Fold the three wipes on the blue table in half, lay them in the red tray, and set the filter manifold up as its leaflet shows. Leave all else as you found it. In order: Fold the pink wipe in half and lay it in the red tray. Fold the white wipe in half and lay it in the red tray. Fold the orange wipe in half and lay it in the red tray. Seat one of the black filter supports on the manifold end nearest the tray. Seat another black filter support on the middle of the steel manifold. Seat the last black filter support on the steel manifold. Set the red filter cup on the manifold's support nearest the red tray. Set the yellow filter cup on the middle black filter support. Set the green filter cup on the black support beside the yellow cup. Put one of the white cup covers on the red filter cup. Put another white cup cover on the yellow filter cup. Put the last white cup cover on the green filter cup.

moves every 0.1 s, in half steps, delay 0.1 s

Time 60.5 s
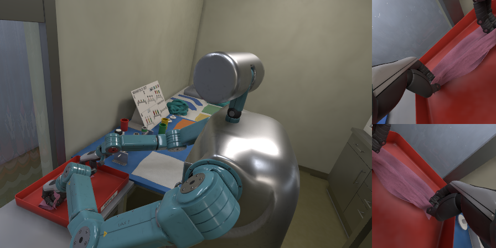C524 R417674457497600501404497527000t517539623i523554625m504554624e511623473 L405674410497600501596503473001t516460622i519444625m504445624e468624339

Rt502528487 Lm500509496
Lt501473487
Ri496480490m501490495
Rm501489495
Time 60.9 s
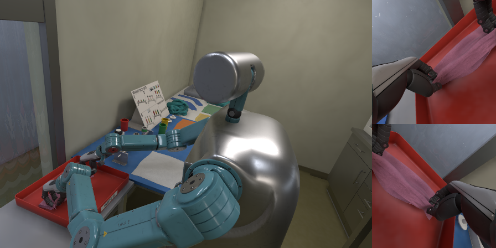C524 R417674457497600501404497527000t517540623i524554625m504554624e511623473 L405674410497600501596503473001t519460623i524444625m504444625e468624339

R500498500t502528486 L500498500m501510495
R502494501 L500494500
R502490501i498479490 L500490500
R502486501499502502500 L501486498499502502500
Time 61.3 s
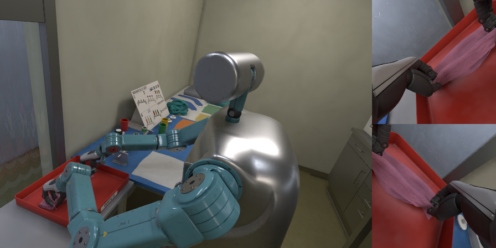C524 R417673457497600501404497527000t515539623i521554625m504554625e511623473 L405673410497600501596503473001t519460623i524444625m505444625e467624339

R503484500 L500484497
R504482501502502501500 L501482498500502503500
R504482501502502501500 L501480498
R503480500 L501482498500502500500
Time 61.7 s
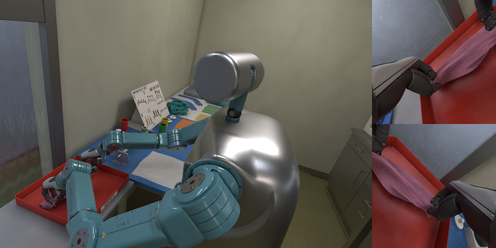C524 R418669457496600501404496528000t515539623i521554625m504553625e512623474 L405669409495600501596505472001t519460623i524444625m505444625e467624338

R502482501500502500500t504529486 L500482497500502500500e491492491
R502484501 L501484498e491492491
R503488502 L501488498
hold
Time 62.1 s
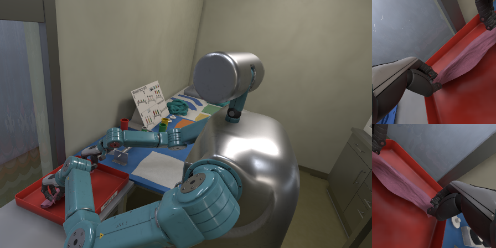C524 R418666457496600501404495529000t515540623i521554625m504554625e512623475 L405666409495600501596505471001t519460623i524444625m505444625e465622336

R500498500 L500498500
hold
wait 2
R503504500 L503506500
R507510497 L506510499
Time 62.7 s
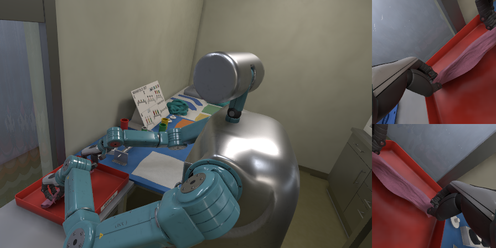C524 R418666457496600501404495529000t515540623i521554625m504554625e512623475 L405666409495600501596505471001t519460623i524444625m505444625e466622336

R510516497 L508516496
R510520497 L510518497
R512522497 L511522495
R512522497 L511522495
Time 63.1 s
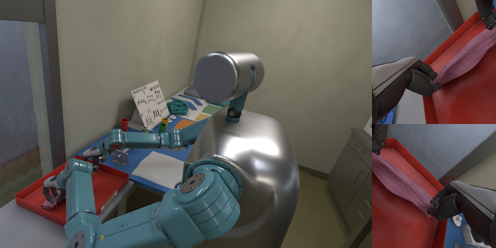C524 R420670456496600502404496529000t515540623i521554625m504554625e514624475 L407669408496600501596505471001t519460623i524444625m505444625e467624335

R512520497498500499500 L511520495500500497500
R511520495 L510520497
R510516497 L507516497
R507514497 L507514497
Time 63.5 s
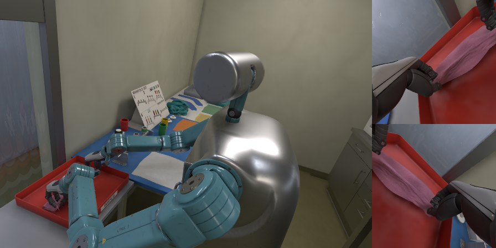C524 R422674455496600501404496529000t515540623i521554625m504554625e516626475 L409674408497600501596503471001t519460623i524444625m505444625e469626335

R506508499
hold
hold
hold
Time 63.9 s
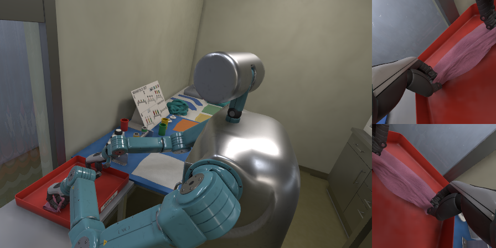C524 R423674455496600501404496529000t515540623i521554625m504554625e517627475 L410675407497600501596504471001t519460623i524444625m505444625e469626334

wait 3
Rt503525488i499481491m500491495 Lt500476489i496518492m500508496
Rt502512495i500493496m500499498 Lt498489496i497507497m500501499
Rt500495500i500506499m500508500 Lt496505500i496496499m499494500
Rt500489501i501511500m500511500 Lt494510501i495491500m499491500
Rt500487502i500511501m500511501 Lt496512502i497490501m499491501
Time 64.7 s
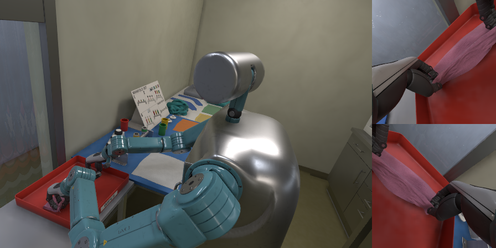C524 R423675455496600501404496529003t515539623i521557624m504558624e517627475 L410675407497600501596503471005t518462623i523443624m504441625e469626334

Rm500506501 Li498493501m500495501
Rt500497500i500502500m500501500 Lt499503500i499497500
Rm500499500 Li500501500
Rt500501500i500499500 Li500501500m500501500
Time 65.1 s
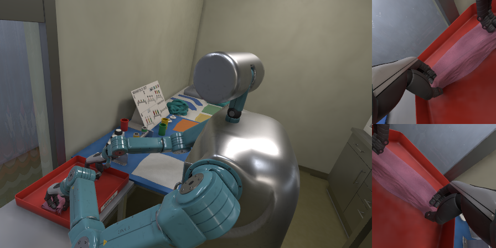C524 R423675455496600501404496529022t515528624i521566625m504565625e517627475 L410675407497600501596503471022t515472624i521435625m504435626e469626334

hold
Rt500501500i500499500
Rt501509498i500494498m500497499 Lt501500501
Rt501515496i500490497m500495498
Rt501511497i500493498m500496499
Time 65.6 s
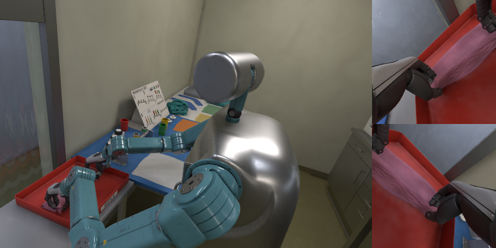C524 R423675455496600501404496529011t516536623i521560624m504562624e517627475 L410675407497600501596503471021t515471624i521435625m504436626e469626334

Rt500503499i500498500
Rt500497501i500502501
Rt499496502i500502501m500500501
Rt499496502i500502501
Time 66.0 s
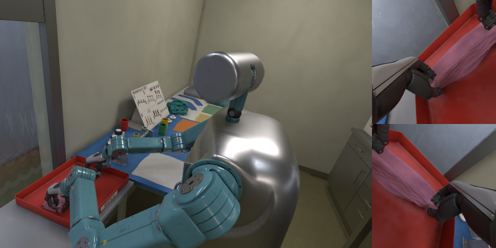C524 R423675455496600501404496529007t516537622i521559624m504561624e517627475 L410675407497600501596503471021t515471625i521435625m504436626e469626334

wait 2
Rm500499500
Lt500501500i500499500m500499500
Rt500498500i500501500m500501500 Lt500503500i500497500m500497500
Rt500494500i500505500m500505500
Rt500491500i500508500m500508500
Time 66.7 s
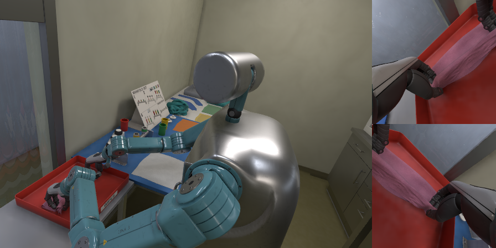C524 R423675455496600501404496529012t515534624i521561625m504561625e517627475 L410675407497600501596503471024t515473625i521434625m504434625e469626334

Rm500507500 Lm500499500
hold
hold
hold
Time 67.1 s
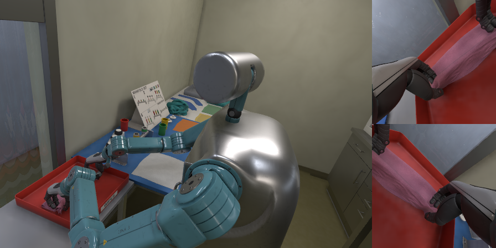C524 R423675455496600501404496529028t515525624i521568625m504569625e517627475 L410675407497600501596503471026t515474625i521432625m504432626e469626334

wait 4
R500498500 L500498500
R500494500 L500494500
R500490500 L500492500
R500490500 L500490500
R500492500 L500492500
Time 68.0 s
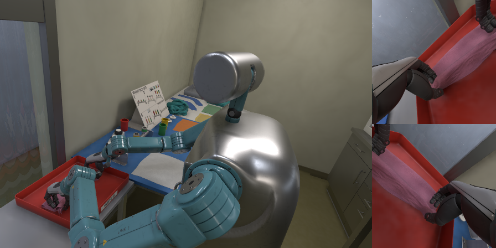C524 R423674455496600501404496529028t515525624i521568625m504569625e517626475 L410674407497600501596504471027t515474625i521432625m504432626e469626334

R500494500 L500494500
L500496500
hold
hold
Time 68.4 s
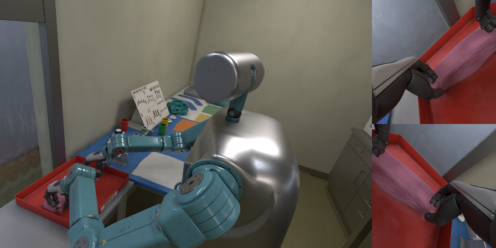C524 R423673455496600501404496529028t515525624i521568625m504569625e517626475 L410672407497600501596503471027t515474625i521432625m504432626e468626334

hold
R501502496
R502502494
R504504491 L500502500
R504504491
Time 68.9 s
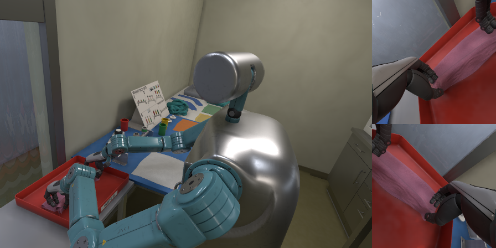C524 R424673454496600501404496529028t515525624i521568625m504569625e517627475 L410672407497600501596504471027t515474625i521432625m504432626e468626334

hold
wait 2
Rt500504500i500497500m500496500 Lt500494500i500505500m500506500
hold
Rm500496500 Lt500494500i500505500m500506500
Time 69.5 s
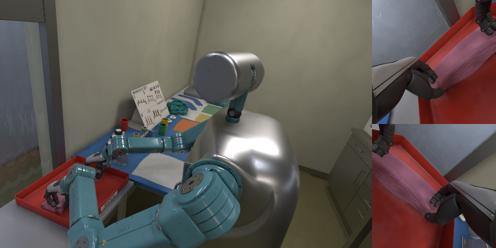C524 R424673453496600501404496529025t515527624i521567625m504567625e517627475 L410673407497600501596503471022t515472625i521435625m504435626e468626334

Rt500503500i500497500m500495500 Lt500494500i500505500m500506500
Ri500497500 Lt500495500i500505500m500506500
Rt500503500i500497500m500495500 Lt500495500i500505500m500506500
Ri500497500m500495500 Lt500494500i500505500m500506500
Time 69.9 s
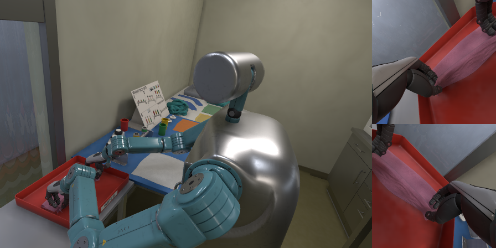C524 R424673453496600501404496529017t515530624i521563625m504561625e517627475 L410673407497600501596503471008t515465625i521441626m504442626e468626334

Rt500503500i500497500m500495500 Lt500494500i500506500m500506500
Ri500497500m500495500 Lt500494500i500506500m500506500
Rt500503500i500497500m500495500 Lt500492499i500507499m500507499
Rt500503500i500497500m500495500 Lt500494499i500508499
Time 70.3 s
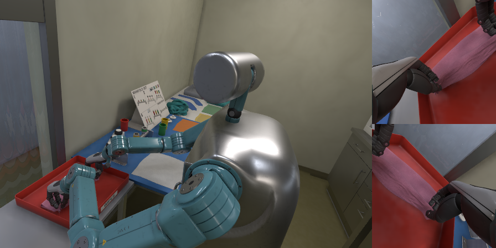C524 R424673453496600501404496529009t515533624i521560625m504556625e517627475 L410673407497600501596504471001t515463626i521445626m504448627e468626334

Rt500503500i500496500m500495500 Lt500494498i500506498m500503498
Rt500503500m500495500 Lt501481493i499512495m501507496
Rt500503500i500496500m500495500 Lt502468487i498518492m501511494
Rt499504501i500496501m500496500 Lt504459481i497522489m502515492
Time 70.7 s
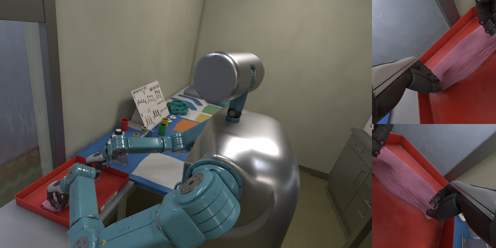C524 R424673453496600501404496529001t516537624i521556625m504550626e517627475 L410672407497600501596503471000t515464626i521450625m504449626e468626334

Ri500496500
Rt500506499i500494499 Lm503513493
Rt500509499i500492498
Rt500505499
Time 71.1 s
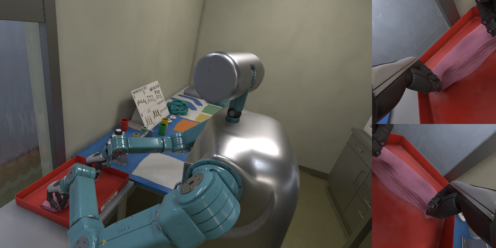C524 R424673453496600501404496529000t515537626i522553626m504549627e517627475 L410673407497600501596503471000t516462626i522448626m502451626e468626334

Rt501510497i499495498m501496498
Rt502523491i498487494m501491495
Rt504535484i497480490m501487492
Rt505538482i497478489m501486492
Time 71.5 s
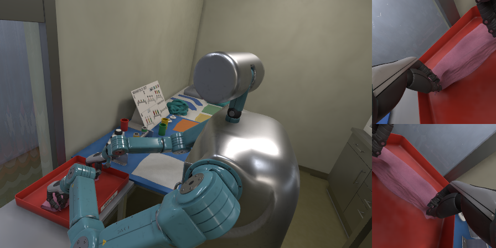C524 R424673453496600501404496529000t515537626i522551626m504549627e517627475 L410673407497600501596503471000t516462626i522448626m502451626e468626334

Rm501486492
hold
hold
hold
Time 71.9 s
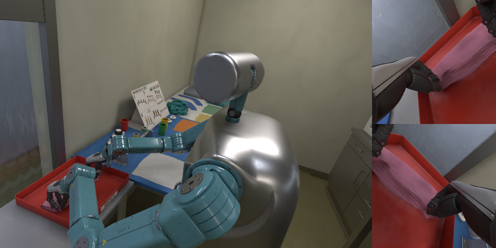C524 R424673453496600501404496529000t514538625i522551626m504549627e517627475 L410673407497600501596503471000t516462626i522448626m502451626e468626334

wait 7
R499494502e495492507 L497494500
R499488502 L496488499
R498480503 L496482499
R498478503 L497478498
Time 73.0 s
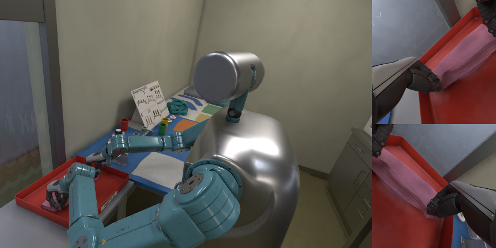C524 R424672453496600501404496529000t514538625i522551626m504549627e516626476 L409671407497600501596503471000t516462626i522448626m502451626e468625334

R497474505 L496476499
R498476503 L496478499
R499478504 L496480499
R499484504 L497484498
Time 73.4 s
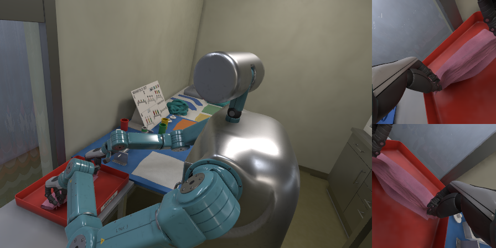C524 R423667454496600501404496529000t514538625i522551626m504549627e515624477 L408666407497600501596504471000t516462626i522448626m502451626e467624334

R498490503
hold
hold
L498500499
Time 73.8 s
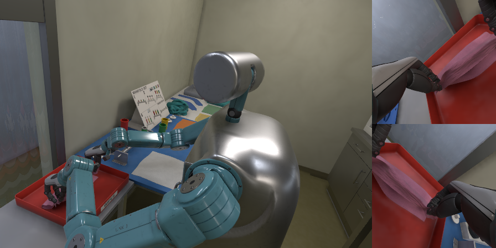C524 R423665454496600501404496529000t514538625i522551626m504549627e515624477 L408665407497600502596503471000t516462626i522448626m502451626e466624334

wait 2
R496496502 L498498499
R490492503502498501500 L497496500499498502500
R487490505502496501500 L496492502500496503500
R483488507500496503500 L496492502500496503500
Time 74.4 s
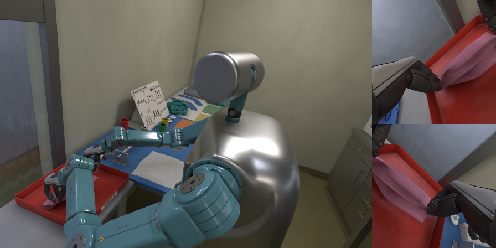C524 R421663455496600501404496527000t514538625i522551626m504549627e514623477 L408664408496600501596504472000t516462626i522448626m502451626e466623335

R478486507500496503500 L495490504500496503500
R477486505502494504500 L492490504499496504500
R475488507501494506500 L492492504501494506500
R475488507501494506500 L491492506502494504500
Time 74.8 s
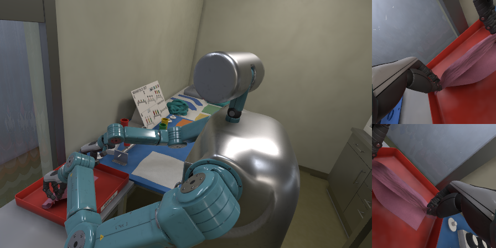C524 R416660456492600502403492523000t514538625i522551626m504549627e511621477 L406661409493600502597508476000t516462626i522448626m502451626e466623336

R473490507502494504500 L489492505502494504500
R470490508502494504500 L487492505499496504500
R470492508499496504500 L485496507499496504500
R471492509499496504500 L484496508500494503500
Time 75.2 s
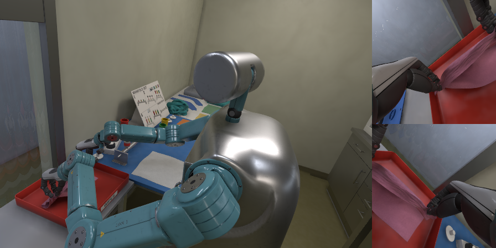C524 R410659458490599502403490520000t514538625i522551626m504549627e508618475 L403660410490599502597510479000t516462626i522448626m502451626e466622338

R473494507500496503500 L484494508502494504500
R473494507502496504500 L484494506502496504500
R475496507502496504500 L484498506500496503500
R478498507500496503500 L485498507500496503500
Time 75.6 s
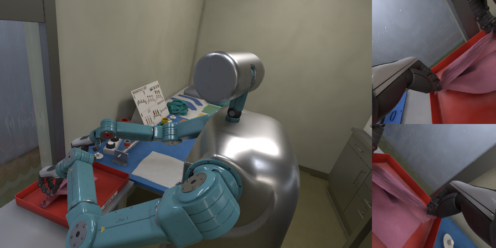C524 R405658459488599502402487517000t514538625i522551625m504549627e505615474 L400659411488599502598512483000t516462626i522448626m502451626e465621341

R481498506500496503500 L488498506
R485498504 L489498505500498503500
R490500503
hold
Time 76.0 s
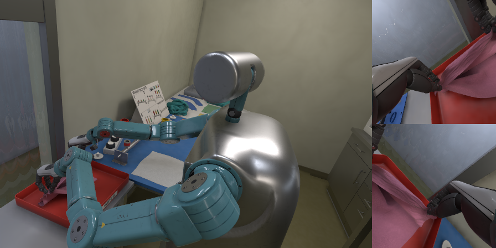C524 R401657460487599502402486516000t514538625i522551625m504549627e503614472 L398659412486599502598514484000t516462626i522448626m502451626e465620343

hold
hold
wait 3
R497494500500500503500 L497498500499500502500
R494486501499500504500 L496496499500500503500
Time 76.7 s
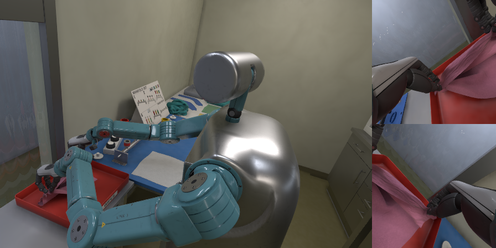C524 R401657460486599502402486516000t514538625i522551625m504549627e503614472 L398659412486599502598514484000t516462626i522448626m502451626e465620343

R492482501501500506500 L494494501501500506500
R490480503501500508500 L493494500501500506500
R489484502503500510500 L492496501501500506500
R488490503501500508500 L489498502501500506500
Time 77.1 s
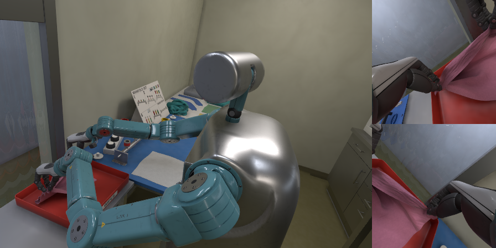C524 R399653461480598503403480515000t514538625i522551625m504549627e503613473 L396658413482598503597518484000t516462626i522448626m502451626e465620343

R486496502500500510500 L488500503501500508500
R485500504502500511500 L486502502501500508500
R488510503503500510500 L486506502501498506500
R490514503501498508500 L486508502501500506500
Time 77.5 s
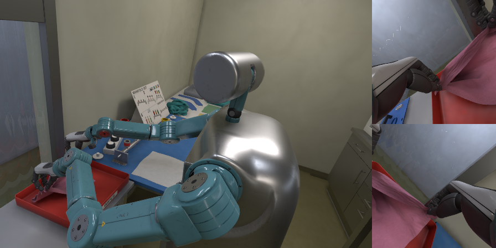C524 R396653461474596505405473515000t514538625i522551625m504549627e503614472 L393658413478597504596523485000t516462626i522448626m502452626e465619344

R492516501500498507500 L488510503501500506500
R493516503501500506500 L490508503501500506500
L496504502
R499504502
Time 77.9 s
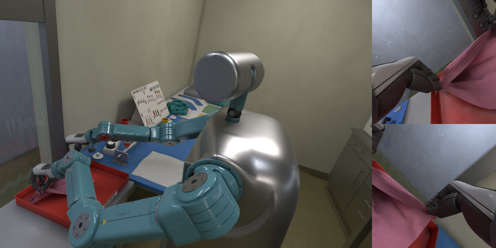C524 R394656462470595505406470515000t514538625i522550625m504549627e503615471 L391660414474597504595526485000t516462626i522448626m502452626e465619345

hold
hold
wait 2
R501502498 L504502498e495498494
R503504495 L508504496500500497500
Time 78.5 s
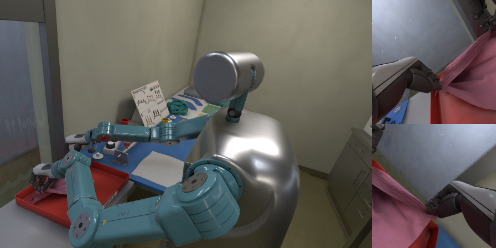C524 R394656462470595505406470515000t514538625i522550625m504549627e503615471 L391660414474597504595526485000t516462626i522448626m502452626e465619344

R505506493500500497500 L512506494
R506508492 L515508493500500497500
R507508490500500497500 L516508492500500497500
R507510490500500497500 L516510492500500497500
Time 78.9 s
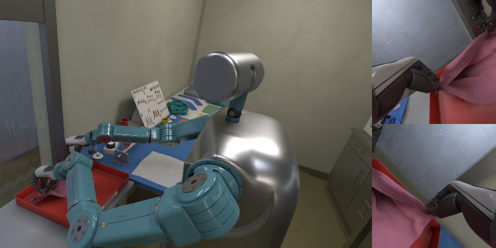C524 R395658460472596505405471515000t514538625i522550625m504549627e503616470 L394661412476597504596524485000t516462626i522448626m502452626e465621342

R508510489499500494500 L517510493500500497500
R511510488 L520512492498500496500
R511508488500500497500 L521512491499500494500
R513510489501500496500 L520514490499500494500
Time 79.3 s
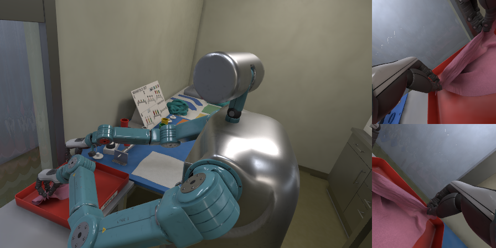C524 R397660458474597504405474515000t514539625i522550625m504549627e504617470 L398664411479598503596521484000t516462626i522448626m502452626e467623340

R513510489499500494500e502500504 L520514490499500494500
R511508488498500496500 L520516490499500494500
R513508489498500496500 L520514490499500494500
R515510489499500494500 L520516490499500494500
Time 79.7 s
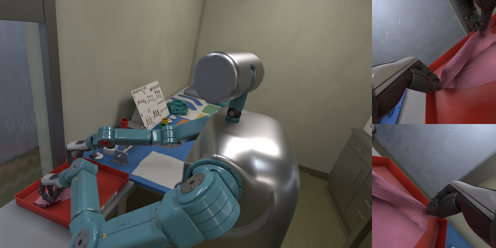C524 R400662455477597503404477515000t514539625i522550625m504549627e505618470 L403667408483598503597517484000t516462626i522448626m502452626e468625337

R514508490 L518516488499500494500
R514506490501500496500 L516516487499500494500
R514506490 L515514489499500494500
R511506491500500497500 L514514490
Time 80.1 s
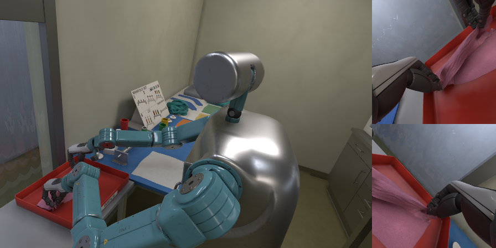C524 R404663453480598503403480515000t514539625i522550625m504549627e506620470 L407670406487599502598513484000t516462626i522448626m502452626e470627335

R510506493498500496500 L513512492500498497500
R510502493 L511512491500500497500
R509502494500500497500 L510510493498500496500
R508504496 L507510493
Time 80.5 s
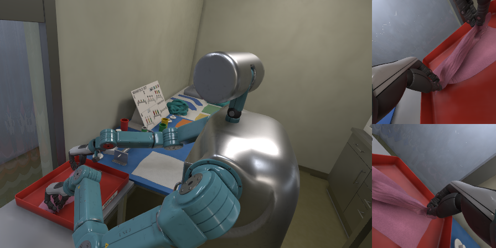C524 R406664452482598503403482515000t514539625i522550625m504549627e507621470 L409672404489599502598511484000t516462626i522448626m502452626e471628333

R504502498 L504506498500500497500
hold
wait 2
Lt503462482
Lt501474489i498514493m502504496
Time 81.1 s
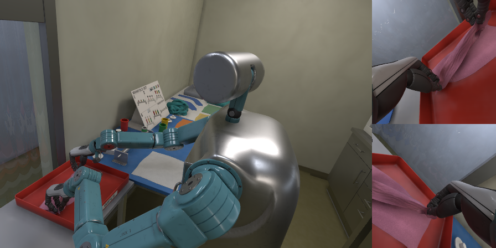C524 R406664451483598503403482515000t514539625i522550625m504549627e507621470 L410673404490599502598510484000t516462626i522448626m502452626e471628333

Lt499498497i499493500m502488500
Lt498515498i499479500m501480500
Lt498519499i498480499m501480500
Lt499519500i498484499m501484500
